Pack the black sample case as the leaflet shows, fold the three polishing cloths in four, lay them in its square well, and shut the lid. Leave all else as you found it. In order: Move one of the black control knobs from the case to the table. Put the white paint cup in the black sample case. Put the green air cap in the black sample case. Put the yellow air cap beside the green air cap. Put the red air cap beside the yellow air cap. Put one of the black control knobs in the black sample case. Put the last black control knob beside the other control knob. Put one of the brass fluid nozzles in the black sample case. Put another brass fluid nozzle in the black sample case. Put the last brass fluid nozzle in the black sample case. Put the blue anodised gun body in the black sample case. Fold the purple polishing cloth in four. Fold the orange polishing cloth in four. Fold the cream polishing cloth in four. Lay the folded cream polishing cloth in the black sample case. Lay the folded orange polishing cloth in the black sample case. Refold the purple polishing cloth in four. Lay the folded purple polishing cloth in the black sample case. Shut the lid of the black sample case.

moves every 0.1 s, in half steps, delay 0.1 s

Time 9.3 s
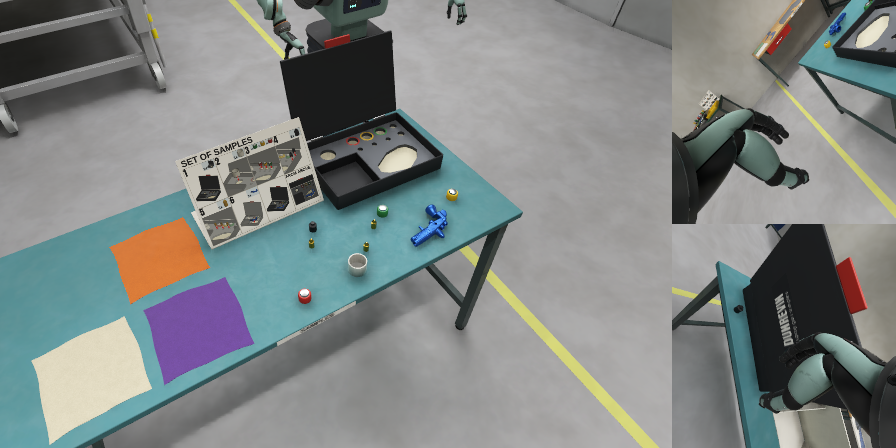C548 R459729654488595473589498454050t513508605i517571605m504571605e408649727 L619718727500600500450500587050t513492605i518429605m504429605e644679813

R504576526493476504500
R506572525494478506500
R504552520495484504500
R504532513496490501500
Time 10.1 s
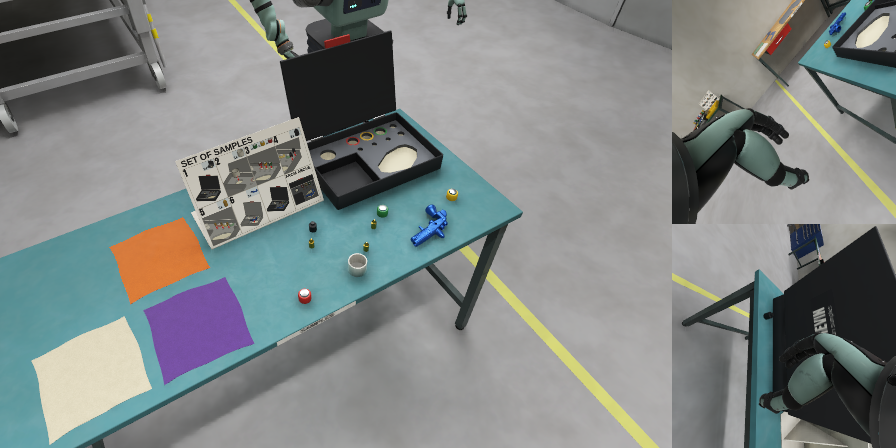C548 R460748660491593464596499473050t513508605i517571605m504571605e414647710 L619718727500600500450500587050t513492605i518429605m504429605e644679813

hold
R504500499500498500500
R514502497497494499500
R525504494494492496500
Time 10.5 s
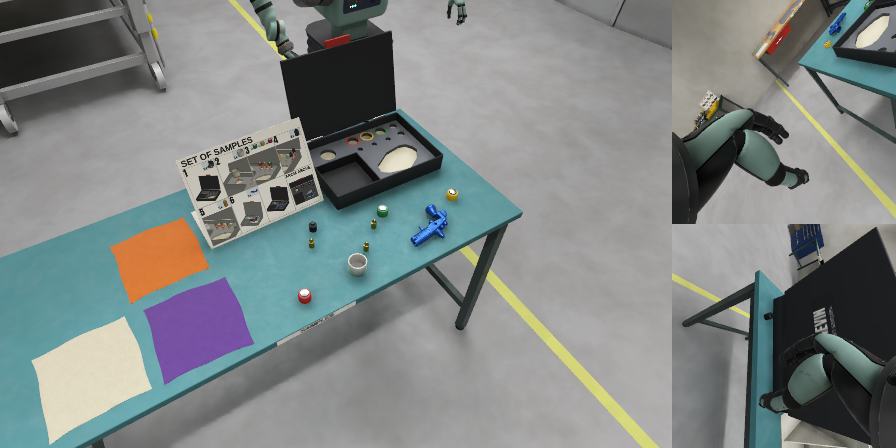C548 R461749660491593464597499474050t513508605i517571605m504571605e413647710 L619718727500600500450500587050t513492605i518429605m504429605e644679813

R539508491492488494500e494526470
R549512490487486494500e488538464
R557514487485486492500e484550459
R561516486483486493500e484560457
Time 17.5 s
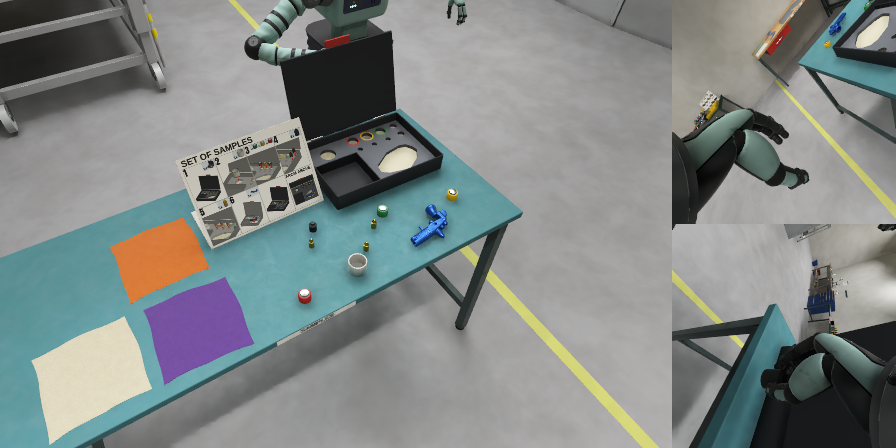C548 R515772658510587452598500519019t513522604i518553605m503555605e419727687 L619718727500600500450500587050t513492605i518429605m504429605e644679813

R465468526
R475476521
R485486513
R492492507
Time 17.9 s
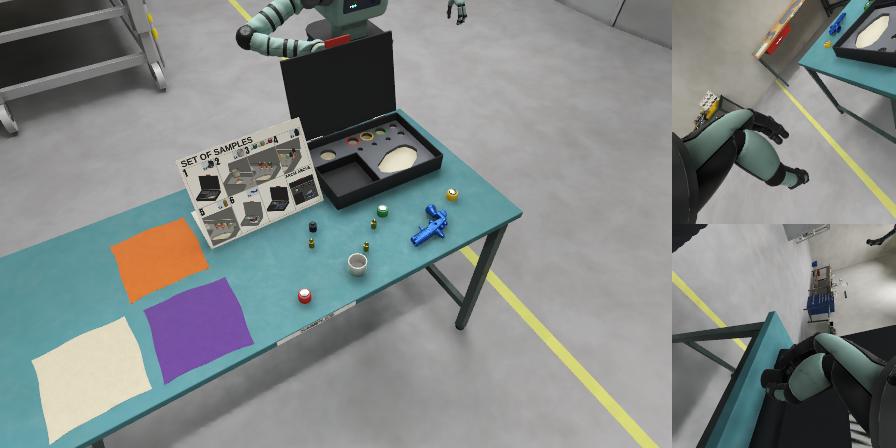C548 R509766663510587452598500519019t513522604i518553605m503555605e411719690 L619718727500600500450500587050t513492605i518429605m504429605e644679813

hold
hold
hold
hold
Rt502514496 B500502500
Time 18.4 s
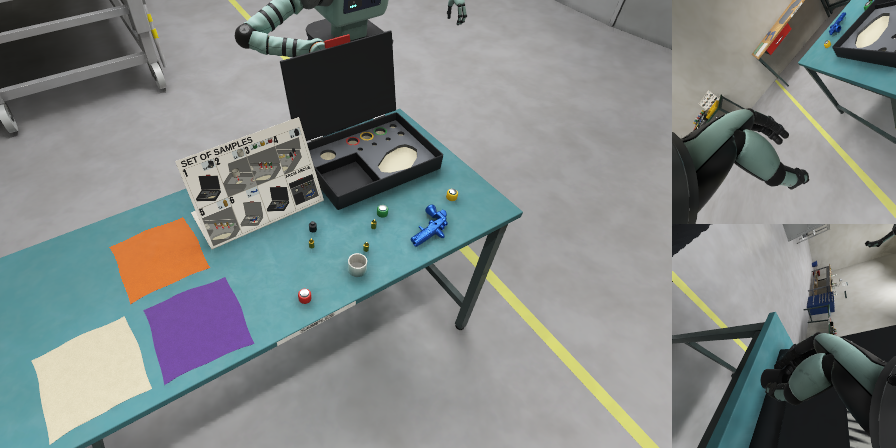C548 R508766664510587452598500519019t513522604i518553605m503555605e410717691 L619718727500600500450500587050t513492605i518429605m504429605e644679813

B500508499
B501515498
B502523497
B502531496
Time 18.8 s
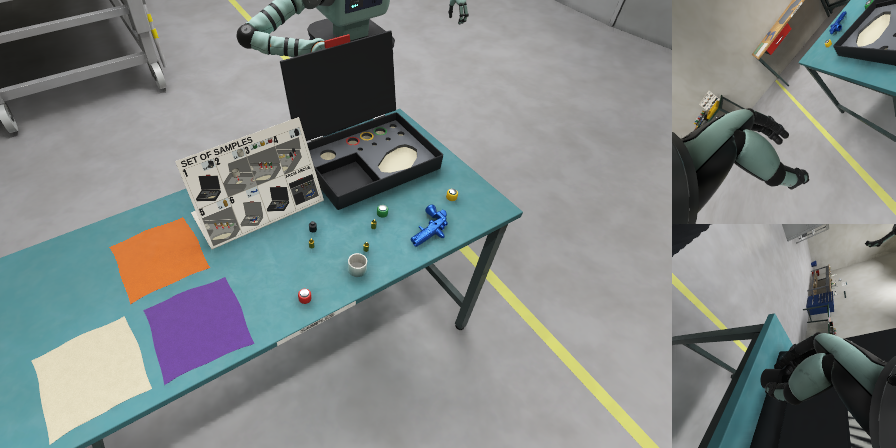C548 R511766666510587453598499519019t513523604i518553605m503555605e413717693 L622717728500600500450500587050t513492605i518429605m504429605e647679814

B503539495
B504545495
B504551494
B504556493
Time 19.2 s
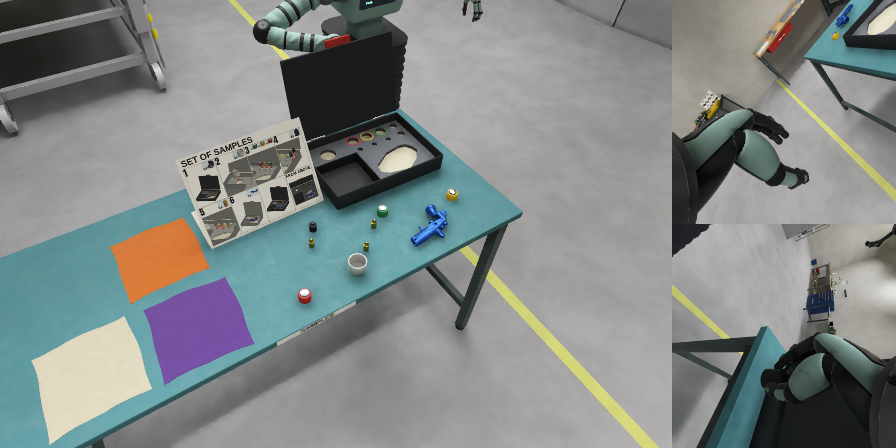C548 R527766674509587452598500517019t513523604i518553605m503555605e427718701 L639718735500600500452500587050t513492605i518429605m504429605e663679820

B504560493
B505564492
B505566492
B505568492
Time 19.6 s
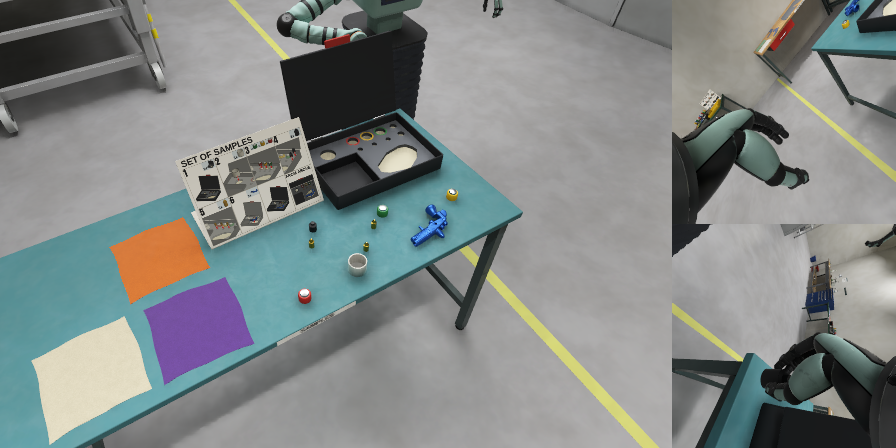C548 R549766686508587452599499515019t513523604i518553605m503555605e450717715 L663718744500600500454500589050t513492605i518429605m504429605e688679828

B505569492
B505568491
B505567491
B505565492
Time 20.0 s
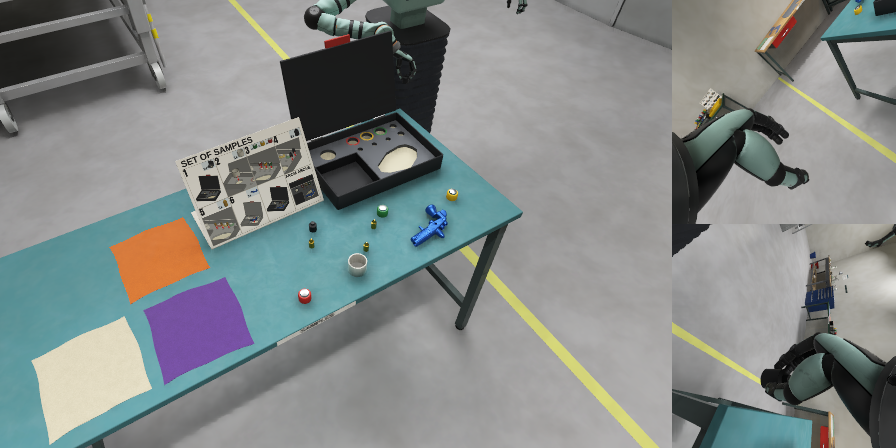C548 R575766698506587452599500512019t513523604i518553605m503555605e476717730 L690718753500600500456500590050t513492605i518429605m504429605e717679836

B505562493
B504558493
B504552494
B504547494
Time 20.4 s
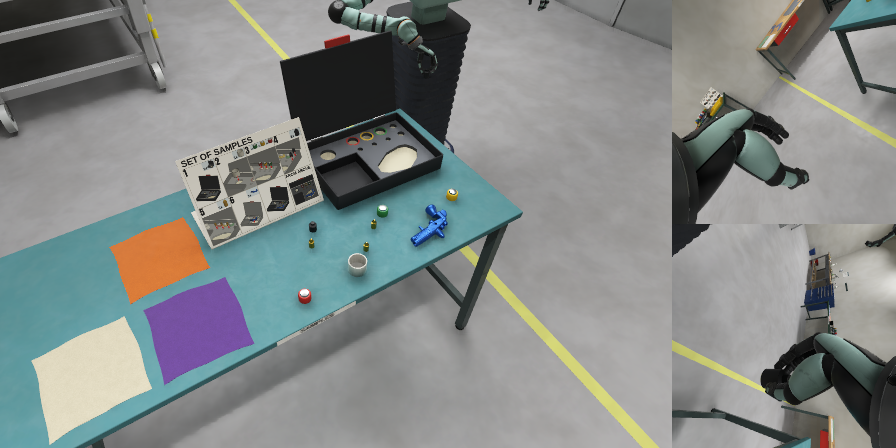C548 R596766707505587452599500510019t513523604i518553605m503555605e500717743 L712718760500600500458500591050t513492605i518429605m504429605e744679843

B503541495
B502533496
B502526497
B501519498
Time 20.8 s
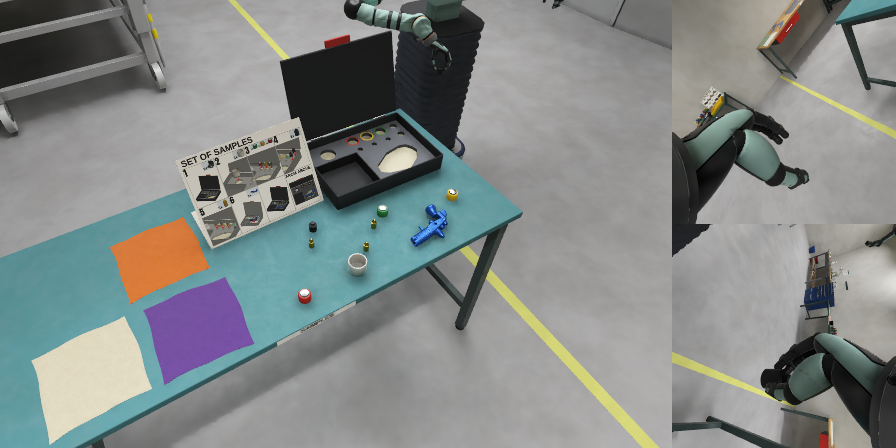C548 R613766715504587452600500509019t513523604i518553605m503555605e516717751 L730718766500600500459500591050t513492605i518429605m504429605e762679848

B501510499
B501504499
B503503497
B506505493
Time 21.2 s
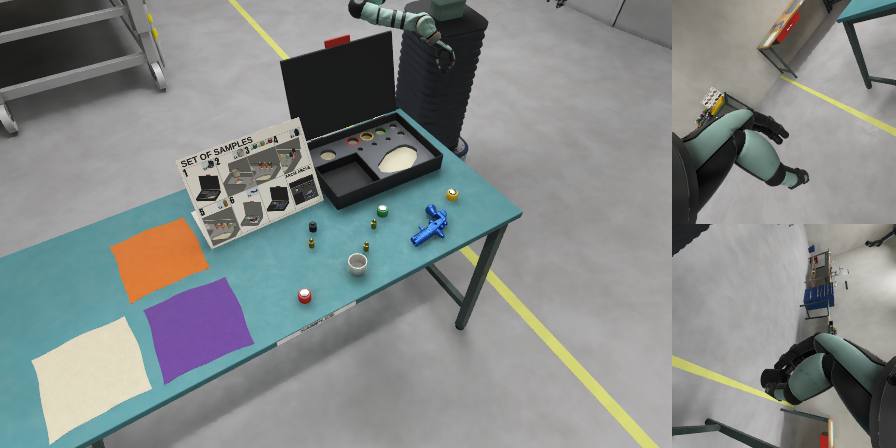C548 R616766716504587452600500508019t513523604i518553605m503555605e521717753 L733718766500600500460500592050t513492605i518429605m504429605e767679849

B510509489
B514513485
B518517481
B522520477
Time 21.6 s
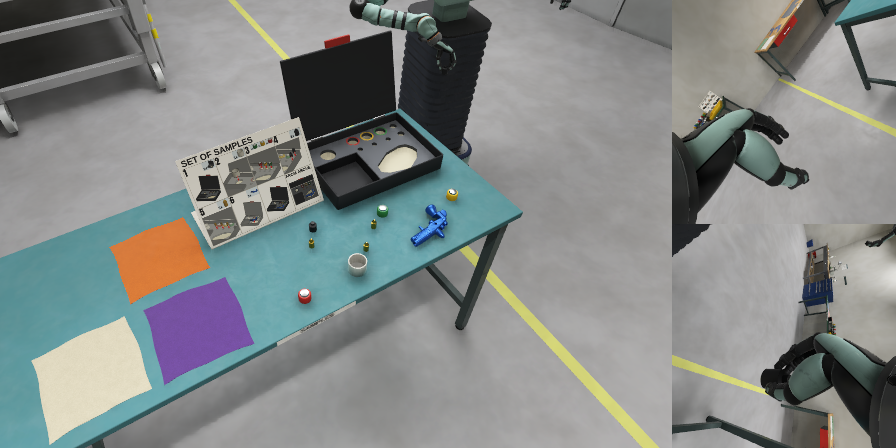C548 R617766714503587451600499505019t513523604i518553605m503555605e524717755 L736717761500600500463500593050t513492605i518429605m504429605e773679842

B525523473
B529526469
B532528466
B535531463
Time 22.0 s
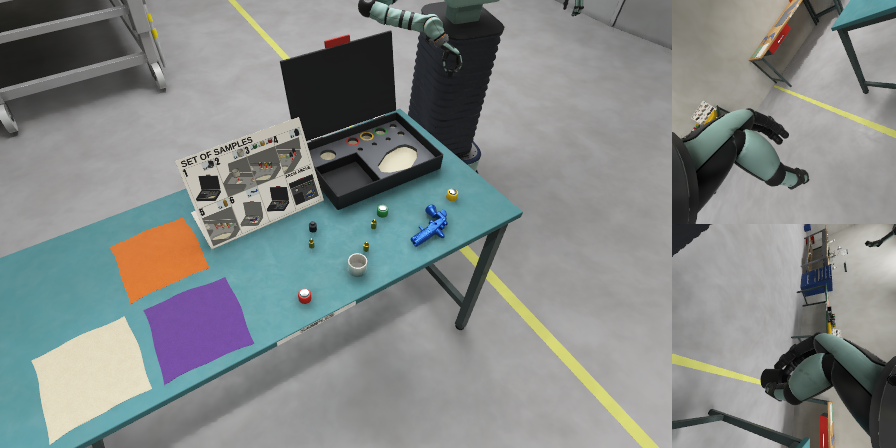C548 R623766709498587451600499495019t513523604i518553605m503555605e533717758 L746718744500600500472500596050t513492605i518429605m504429605e788679824

B538534460
B541536457
Rt501514496i499491497 B544539454
B546541452
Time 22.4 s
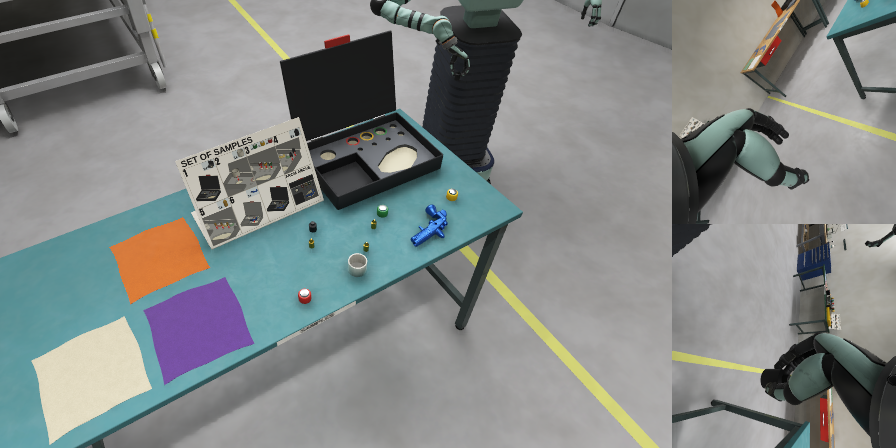C548 R629766701492587452598500483019t513523604i518553605m503555605e546717761 L756718720500600500484500599050t513492605i518429605m504429605e807679795

B548542450
B550543448
B551544447
B553546445
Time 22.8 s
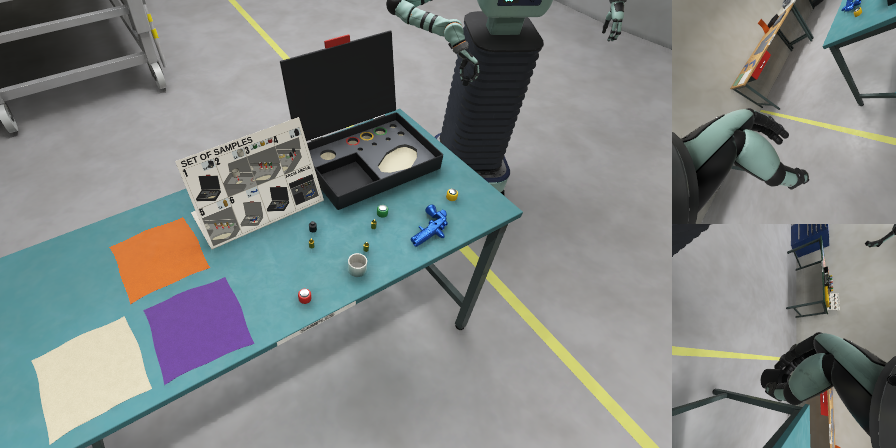C548 R636766692485587454595500469019t513523604i518553605m503555605e563717762 L764718693500600500498500600050t513492605i518429605m504429605e827679756

B554547444
B554547443
B555547443
B555547443
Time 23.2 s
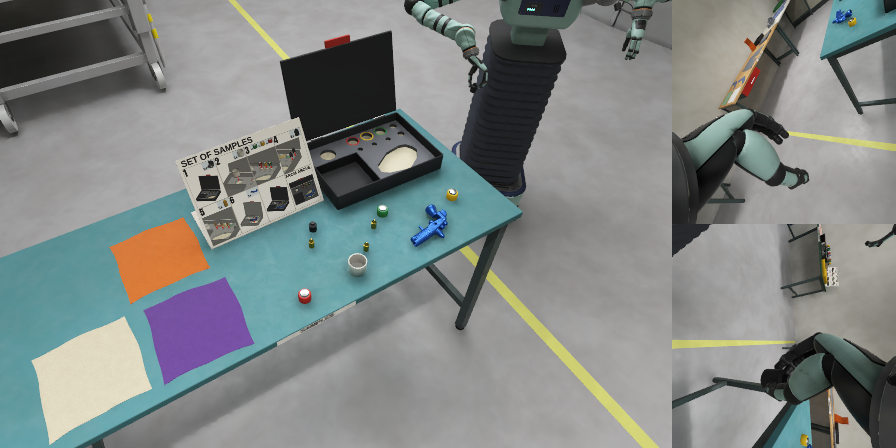C548 R642766679477587457588500453019t513523604i518553605m503555605e582717761 L768718658500600500516500599050t513492605i518429605m504429605e841679709

B555547444
B554547444
B553546444
B552545446
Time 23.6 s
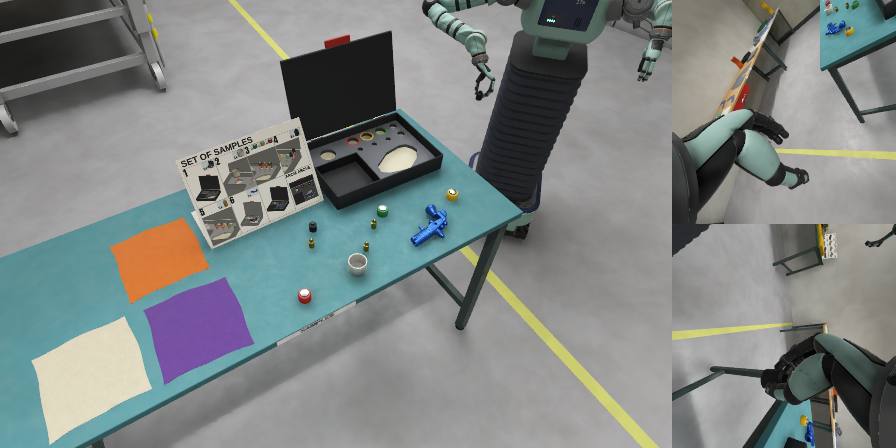C548 R645766663469587462577500437019t513523604i518553605m503555605e601717756 L765718617500600500535500594050t513492605i518429605m504429605e846679659

B551544448
B549543448
B547541450
B545540453
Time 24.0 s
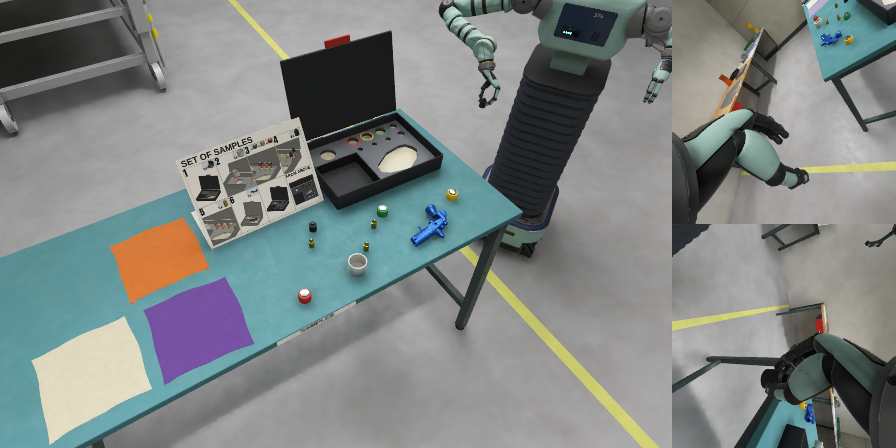C548 R646766650464587468566500425019t513523604i518553605m503555605e618717749 L757718585500600500550500587050t513492605i518429605m504429605e844679613

B543538456
B540535458
B537533461
B534531464
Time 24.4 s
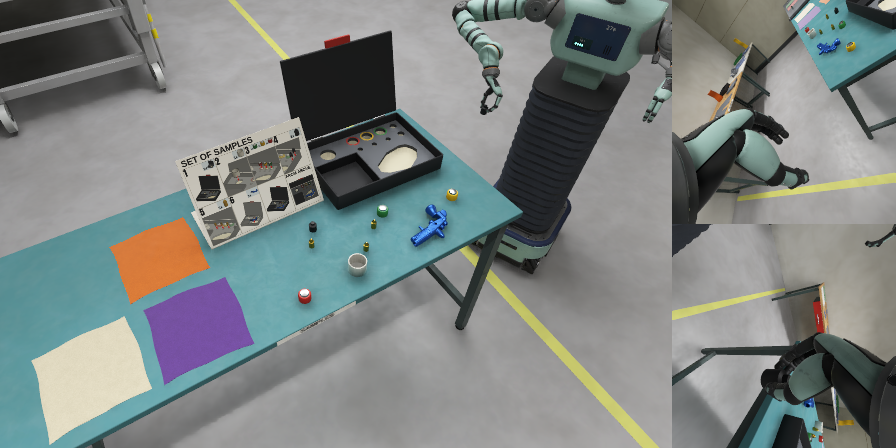C548 R645766638460587473555500416019t513523604i518553605m503555605e631717741 L746718559500600500561500579050t513492605i518429605m504429605e835679574

B531528467
B528524471
B524521475
B520519478
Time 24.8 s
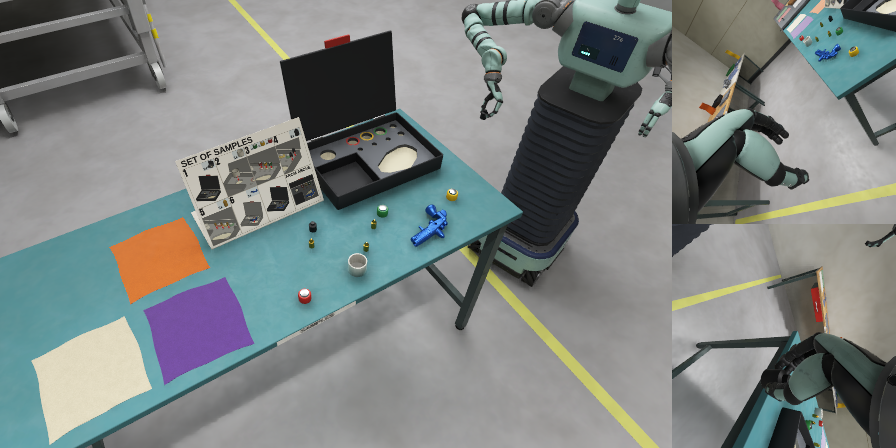C548 R643766631457587477547500412019t513523604i518553605m503555605e640717733 L737718544500600500568500573050t513492605i518429605m504429605e825679546

B516516482
B513512486
Rt500514496i499491497m501495499 B509508490
B505505495
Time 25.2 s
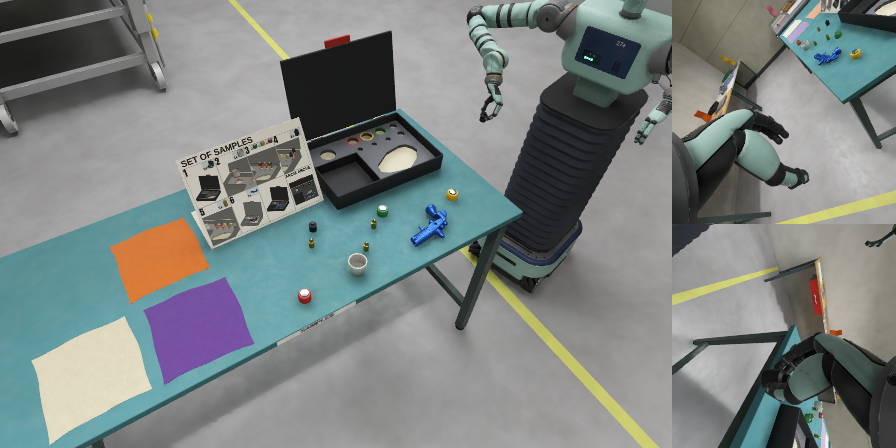C548 R642766627456587480542500409019t513523604i518553605m503555605e644717729 L729718533500600500572500569050t513492605i518429605m504429605e819679532

R499498504 B503503498
B503504498
B506510497
B511517495
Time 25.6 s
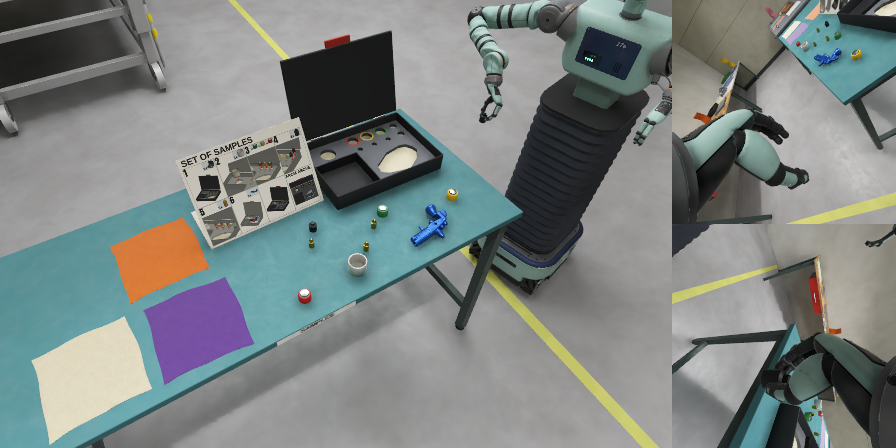C548 R641766626456587480541500409019t513523604i517553605m504555605e645717727 L728718532500600500573500569050t513492605i518429605m504429605e818679528

B516523492
B520529490
B524535489
B528540487
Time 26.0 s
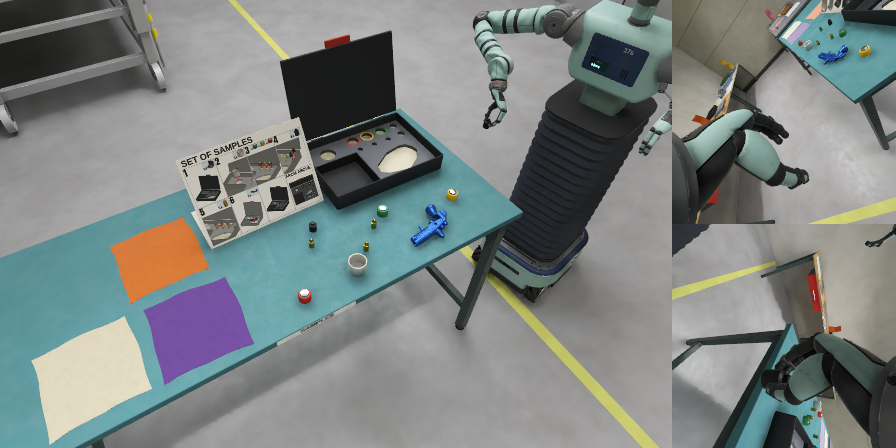C548 R643766615455587481539500408019t513523604i517553605m504555605e649718718 L728718519500600500575500567050t513492605i518429605m504429605e817679514

B530544485
B533547484
B536551483
B537554482
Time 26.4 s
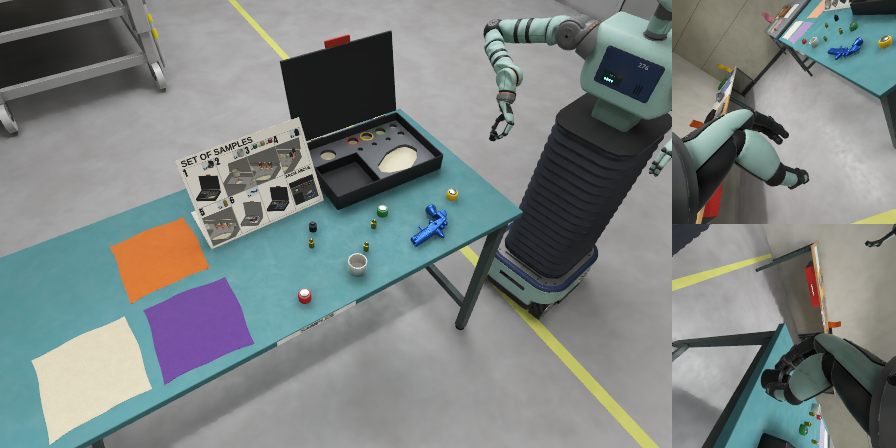C548 R645766598455587483535499406019t513523604i517553605m504555605e656717699 L726718499500600500577500563050t513492605i518429605m504429605e814679488

B538555482
B539556482
B540557481
B540556481
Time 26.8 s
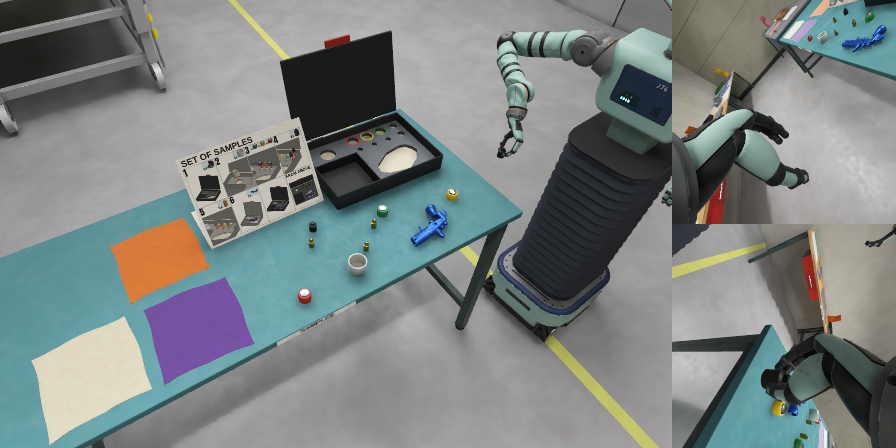C548 R647766571454587486529500404019t513523604i517553605m504555605e663717674 L721718466500600500581500558050t513492605i518429605m504429605e809679455

B538555482
B537553483
B535550483
B533547484
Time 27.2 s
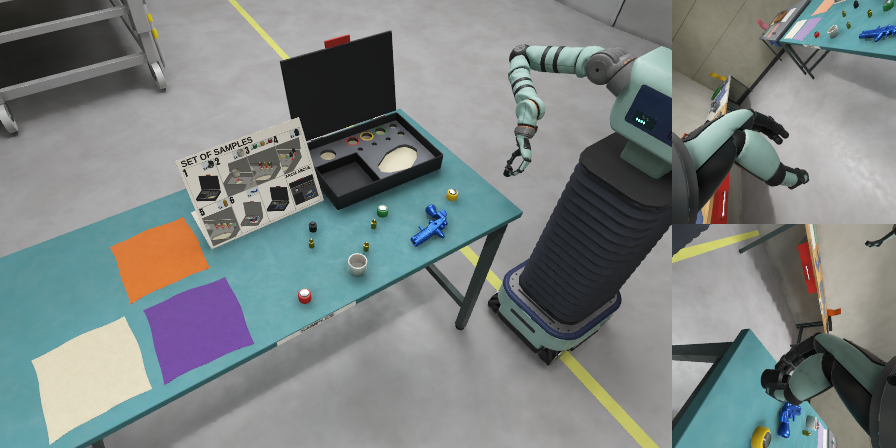C548 R647766547453587489523500403019t513523604i517553605m504555605e669717649 L715718438500600500584500554050t513492605i518429605m504429605e802679422

B530543486
B526538487
B523533489
B519528491
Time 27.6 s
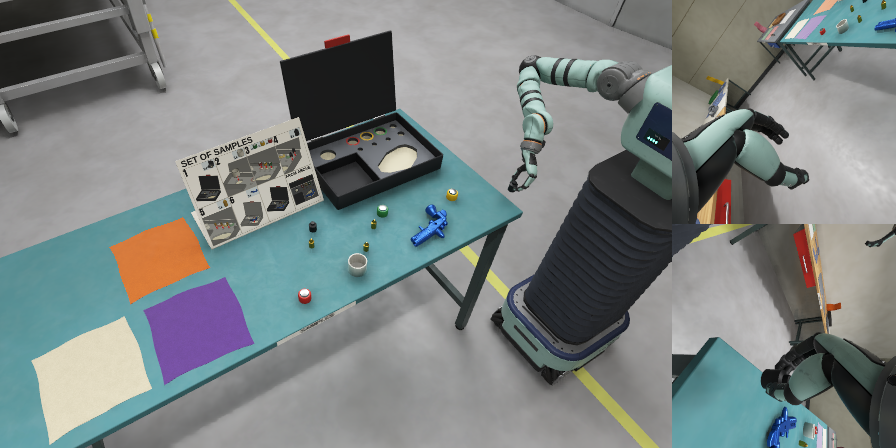C548 R646766531452587491519500402019t513523604i517553605m504555605e673717629 L710718419500600500586500550050t513492605i518429605m504429605e796679396

B515522493
B511516495
B506509497
hold
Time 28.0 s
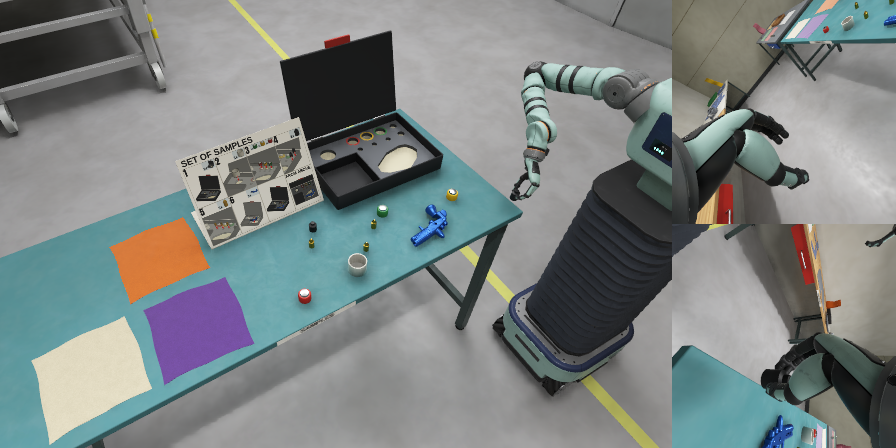C548 R645766520452587492517500401019t513523604i517553605m504555605e674717619 L706718407500600500588500548050t513492605i518429605m504429605e792679383

hold
hold
Rt502514497
hold
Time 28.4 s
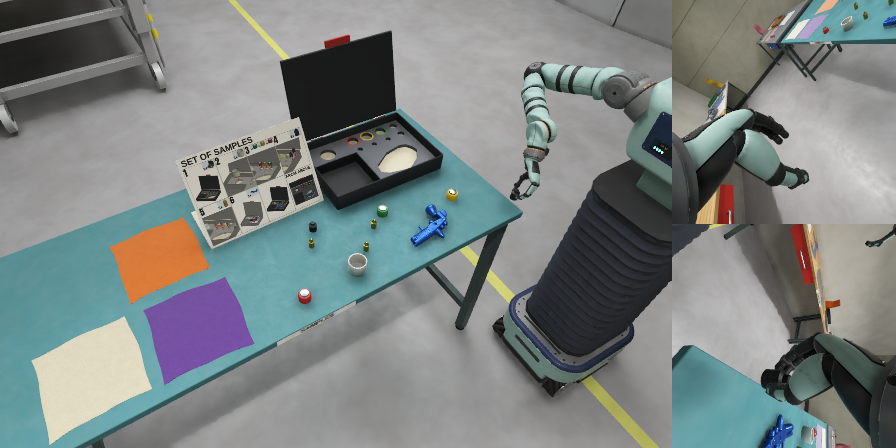C548 R645766521452587491517499401019t513523604i517553605m504555605e674717618 L706717409500600500588500548050t513492605i518429605m504429605e792679382

hold
hold
hold
hold
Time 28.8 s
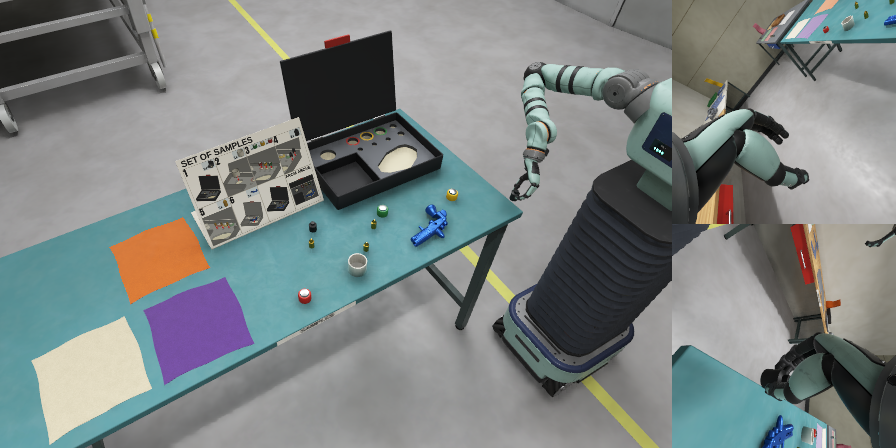C548 R645766520452587492517500401019t513522605i517553605m504555605e674717618 L706718408500600500588500548050t513492605i518429605m504429605e791679382

B501500500
B506500500
B515500501
B524500502
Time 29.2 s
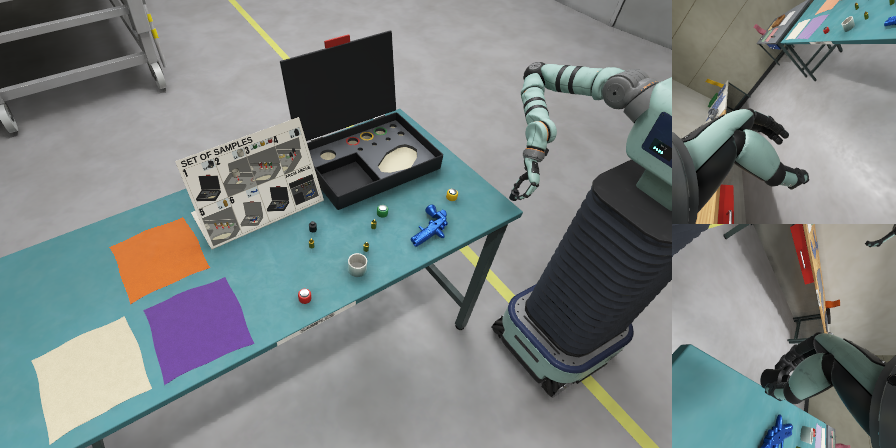C548 R645765521452587491517500401019t513522605i517553605m504555605e673717617 L706717408500600500588500548050t513492605i518429605m504429605e790679381

B532499502
B540499502
L493500498 B548500503
B554500503
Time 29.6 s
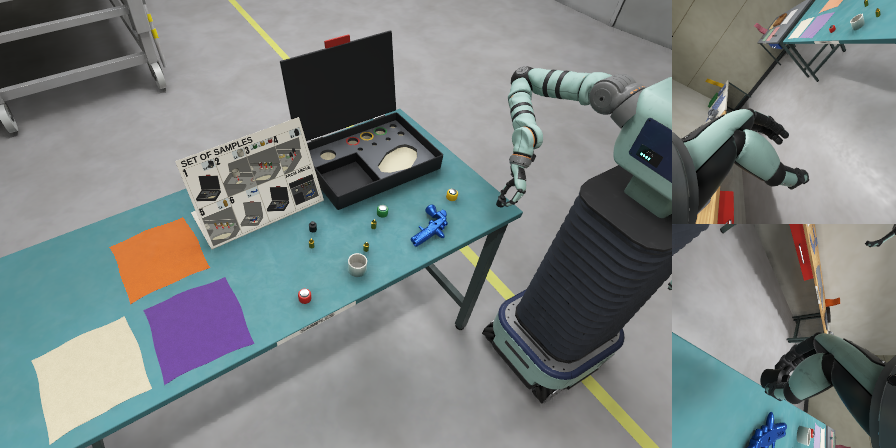C548 R630766512452587491518500402019t513522605i517553605m504555605e660717610 L692718400500600500587500549050t513492605i518429605m504429605e779679375

B559499503
B563499504
B565499504
B567499504
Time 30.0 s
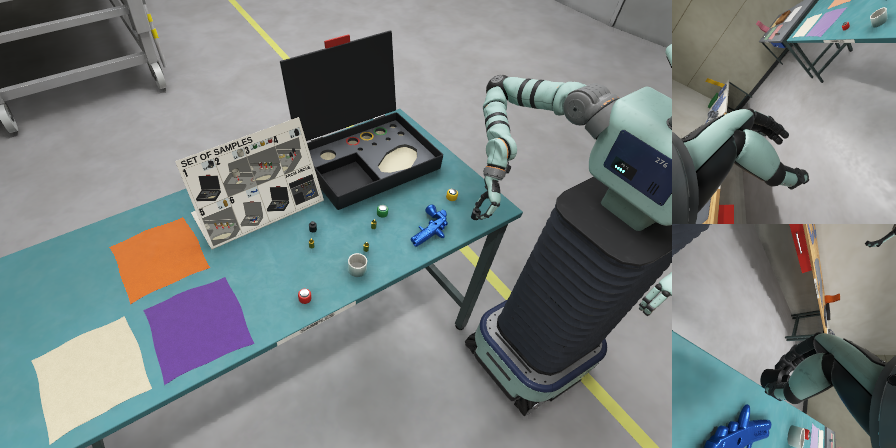C548 R606766497452587491519500402019t513522605i517553605m504555605e636717597 L669718386500600500587500550050t513492605i518429605m504429605e758679363

B568499504
B566499504
B564499504
B560500504
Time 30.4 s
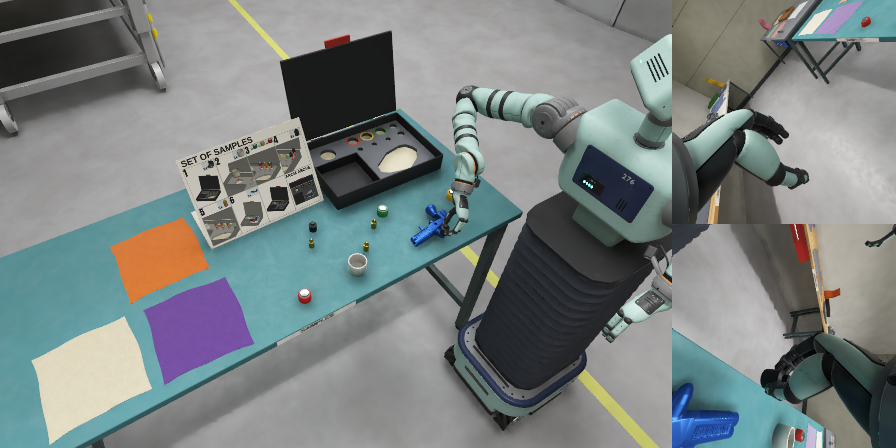C548 R582766483453588490520500402019t513522605i517553605m504555605e609717582 L647718372500600500586500551050t513492605i518429605m504429605e733679349

B555500504
B550499503
B544499502
B535500502
